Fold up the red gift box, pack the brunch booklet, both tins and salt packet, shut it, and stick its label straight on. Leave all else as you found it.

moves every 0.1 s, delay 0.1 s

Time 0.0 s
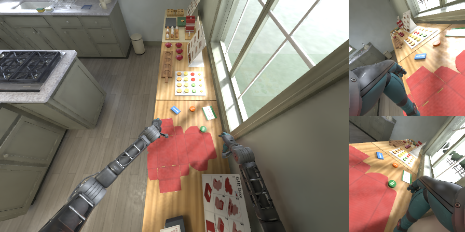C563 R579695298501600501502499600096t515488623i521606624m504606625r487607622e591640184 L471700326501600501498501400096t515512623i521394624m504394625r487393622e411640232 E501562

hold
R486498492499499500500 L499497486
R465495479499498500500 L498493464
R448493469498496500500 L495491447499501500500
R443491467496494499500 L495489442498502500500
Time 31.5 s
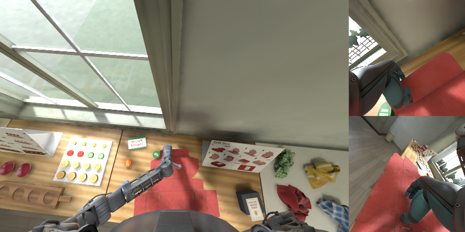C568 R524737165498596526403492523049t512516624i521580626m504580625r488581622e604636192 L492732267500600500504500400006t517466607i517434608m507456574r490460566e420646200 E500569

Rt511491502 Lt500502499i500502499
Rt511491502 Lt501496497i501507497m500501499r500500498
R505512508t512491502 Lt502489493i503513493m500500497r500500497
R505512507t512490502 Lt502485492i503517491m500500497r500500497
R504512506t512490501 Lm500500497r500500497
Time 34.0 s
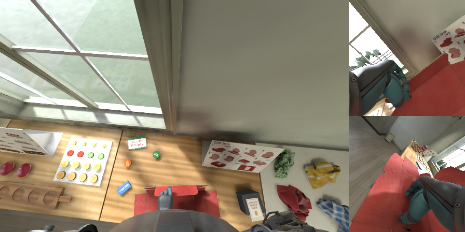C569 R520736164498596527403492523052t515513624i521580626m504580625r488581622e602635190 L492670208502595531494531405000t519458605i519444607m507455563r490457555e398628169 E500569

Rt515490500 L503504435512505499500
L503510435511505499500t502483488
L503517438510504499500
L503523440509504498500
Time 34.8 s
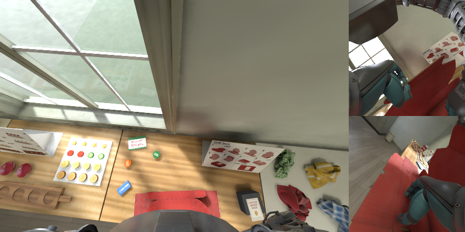C569 R520736165498596527403492523052t515513624i521580626m504580625r488581622e602635190 L494683159511579560486561422000t520459606i519443607m507455563r490457555e411626156 E500569

Rt514491501 L501508499499501501500t501482486i503516491e502495494
L501486530493498502500e474495504
Rt514491501 L499477551490496502500
Rt513492501 L499477559488495502500
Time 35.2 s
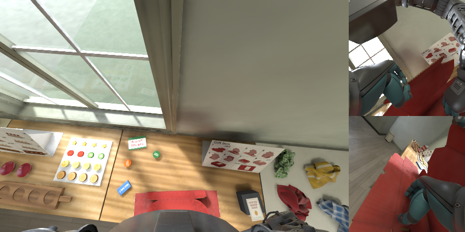C568 R523737166498596527403492522052t515513624i521580626m504580625r488581622e604636192 L497683161511581558487559420000t520459606i519443607m507455563r490457555e416626154 E500569

L499480563487494503500
L499483566486494503500t501482486i503515493
L498489566485494502500
L498494566486494502500
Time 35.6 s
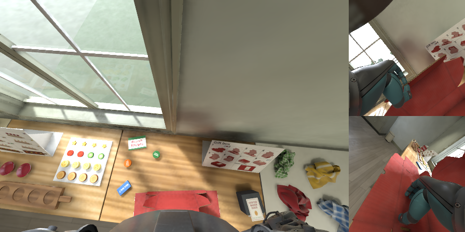C568 R523737165498596527403492523051t515514624i521580626m504580625r488581622e604636192 L496674186504591542493542410000t519459606i519443606m507455563r490457555e403624159 E500569

Rt512491501 L497501566487494502500t502481485
Rt512491501 L497507566487495501500
L496511566487495500500e508517519
L496511565488495500500e512520521
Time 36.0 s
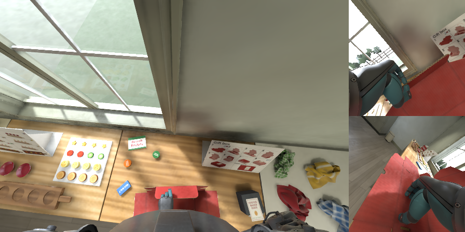C569 R521735164498596527403492523050t515515624i521580626m504580625r488581622e602635190 L492674212500597524499524403000t518459606i519443607m507455563r490457555e400626163 E500569

L496508549491496500500e511515516
Rt511490501 L498503523
L498500507
Rt511490500
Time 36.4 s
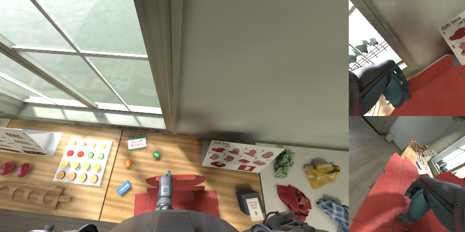C569 R521736164498596527403492523051t514515625i521580626m504580625r488581622e602635190 L491676227500599514503514401000t518458605i519444607m507455563r490457555e404632169 E500569

Rt511490500 L499500502
hold
L499501502t502488491i502510495
Rt510490501 L499501503t500497498i500503499
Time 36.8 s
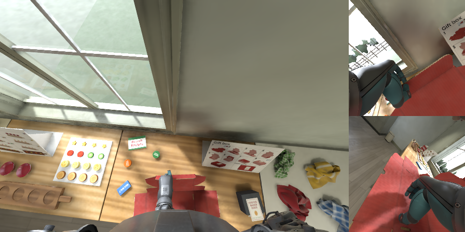C569 R521736164498596527403492523051t514514624i521580626m504580625r488581622e602635190 L491676228500599514503514401000t518458605i519444608m507455563r490457555e404632169 E500569

L499501503t500502500i500499500
L499501503t500504500i500496500
L500497505t500508500i499493500m500500501r500501501
L500486508501500500500t499520501i498481499m500501505r500501505
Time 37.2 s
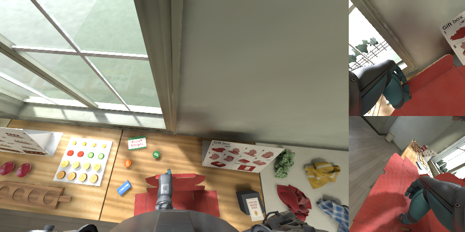C568 R523737165498596527403492523051t514514624i521580626m504580625r488581622e604636192 L493678230499599514504514401000t518461605i519441608m507455563r490457555e407633170 E500569

R505508506 L500479508502500500500t498522504i497479504m500502507r500501505
R505497507 L500484499502500500500t498516504i498486503m500501507r500501505
R504487510500501502500 L501496484502500500500t498510503m499500506r500501505
R498484515497504502500t502495500 L502512464t499505501r500501505
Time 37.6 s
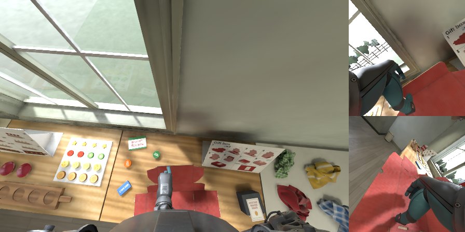C569 R522734166498596527403491524058t522507625i521580626m504580625r488581622e603634191 L491670230500599517503517401029t516483609i516420611m507457571r490459561e404632169 E500569

R491487523494508501500t494505500 L502525450e493489489
R487494531491511499500t492508500 L503531444500503500500m500500501
R487500534489512499500t494507499 L504532444499507500500
R487505533489511499500t497504499e497504513 L504532444499512501500
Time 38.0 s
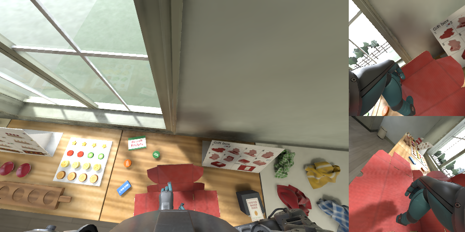C569 R518730176501599517407495537054t517511625i521580626m504580625r488581622e607632193 L492680208500598517500517402033t516487610i516420611m506457574r490459566e402628164 E500569

R491509527491509499500e495505513 L505532445498516501500
R498515516 L507533445498518500500
R504519505 L507534446497518500500
R508518502500500500500 L508535446497518501500
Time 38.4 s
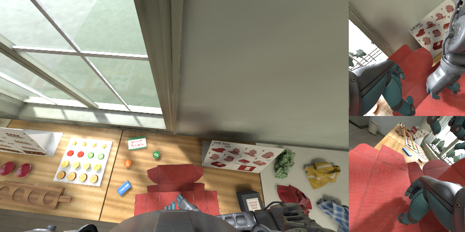C569 R516735185503600506411500547052t515513624i521580626m504580625r488581622e605634198 L495695184503599515477515404033t516487610i516420611m506457574r490459566e400626163 E500569

R507514502 L508537449498519501500
R508513502 L509539450497519500500
L508541452497519500500e517512504
Rt500499501 L507543454497518501500e521514505
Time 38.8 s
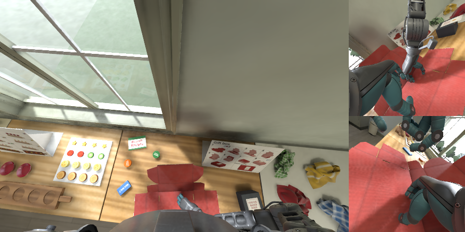C569 R516737185502600505412499547051t515514624i521581625m504580625r488581622e605634198 L499711161505599511451512414033t516487610i516420611m506457574r490459566e404628163 E500569

Ri500499500 L505543459498517501500
Rt500498501 L503540467498516500500
Ri500498500 L501535476500512501500
Rt500497501 L500526487508506501500
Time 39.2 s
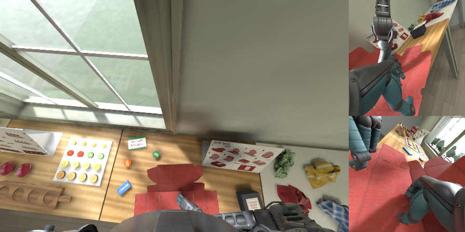C568 R519737186502600505411500546051t515515624i521582625m504580625r488581622e607635199 L503730145506599508431510428033t516487610i516420611m506457574r490459566e417634165 E500569

L501517494514502501500
Ri501498501 L501513498516501501500
Rt500497502i501497501 L501513499514500501500
Rt500496502 L500516500509500500500
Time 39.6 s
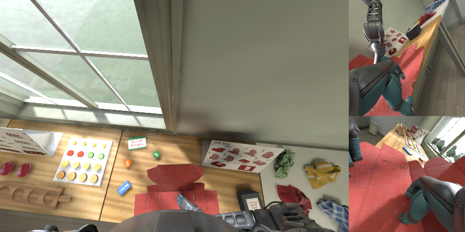C569 R516736185502600505412500547051t515514624i521581625m504580625r488581622e605634198 L501738143506595530428524435033t516487610i516420611m506457574r490459566e436635162 E500569

Rt500496501 L499515501504500500500
L498509502501500501500
hold
hold
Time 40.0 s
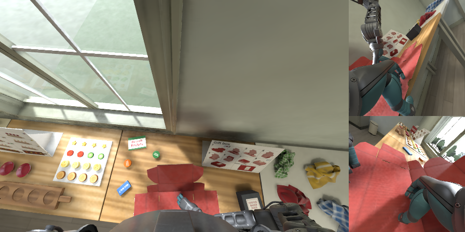C569 R516736185503600505412500547051t515514625i521580626m504580625r488581622e605634198 L501741143506594533428527436033t516487610i516420611m506457574r490459566e449633161 E500569

Rt500496500i500498500
hold
hold
Rt500496500i500498500 L500500501499502496500
L500499504496504490500
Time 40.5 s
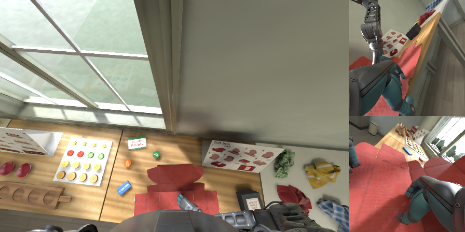C569 R516736185502600505412500547051t515514624i521580625m504580625r488581622e605634198 L501741143506594533428527436034t516487610i515420611m506457574r490459566e449633161 E500569

L499499508496505489500
Rt500495501 L499498513497503493500
L502495513
L501490510501500501500
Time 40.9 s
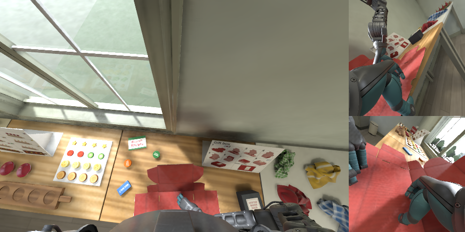C569 R516736185502600505412500547051t515514624i521580625m504580625r488581622e605634198 L501740147519594527429532438035t518488610i515420611m506457574r490459566e432638167 E500569

L501486509502499503500
L501482509501498504500t496498499
Ri501498500 L501480511499495505500t495497499
L500480515497492507500
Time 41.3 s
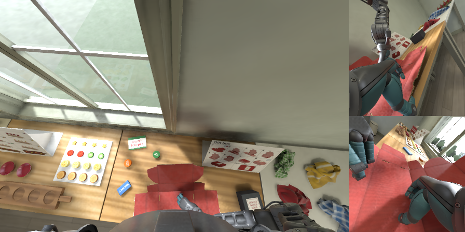C568 R519737186502600505411500546051t515514624i521580625m504580625r488581622e607635200 L503735150514595528429530436035t519489610i515420611m506457574r490459566e428638167 E500569

L498481519494489505500t495497499
L496483522491486502500
L493487525492485500500t496497499
L491490527494484498500t496497498
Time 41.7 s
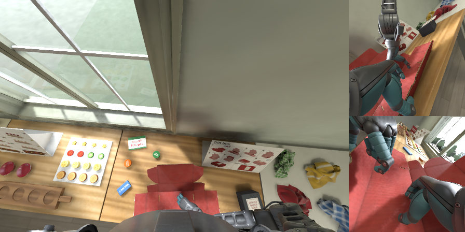C568 R519737186503600505411500546051t515514624i521580625m504580625r488581622e607635199 L502728157505598520441519421034t517487610i515420611m506457574r490459566e418635166 E500569

L490492528497483498500
Rt500494500 L489495529499483499500
L490500529500485499500t496498499
L491505530500487500500
